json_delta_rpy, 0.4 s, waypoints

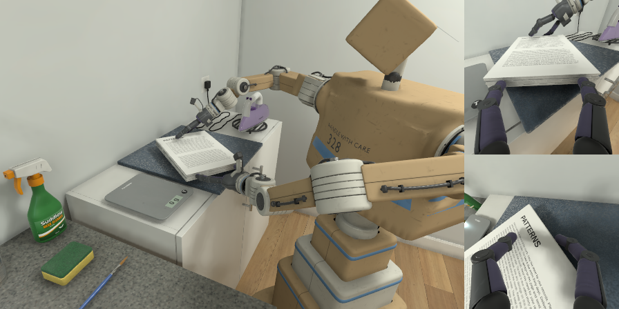R 442 -546 69, 79 -4 -61, -33 -87 -36, 64, tips 0 -51 146, 0 30 146. L 380 -255 54, 18 -95 -26, -98 -18 -1, 125, tips 0 71 148, 0 -70 148. Camera 655 513 533, -34 -82 -45, -93 36 5

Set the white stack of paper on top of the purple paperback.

{"right": {"position": {"x": 3.2, "y": -10.8, "z": 8.7}, "rotation": {"roll": 0.4, "pitch": 0.0, "yaw": -0.1}, "grip": 0.48, "thumb": {"thumb_x": 0.0, "thumb_y": -0.3, "thumb_z": 0.0}, "index": {"index_x": 0.0, "index_y": -1.8, "index_z": -0.8}}, "left": {"position": {"x": -3.3, "y": 18.0, "z": 5.0}, "rotation": {"roll": -0.1, "pitch": 0.3, "yaw": 0.3}, "grip": 1.00, "thumb": {"thumb_x": 0.0, "thumb_y": 1.6, "thumb_z": -0.6}, "index": {"index_x": 0.0, "index_y": -1.5, "index_z": 0.2}}}
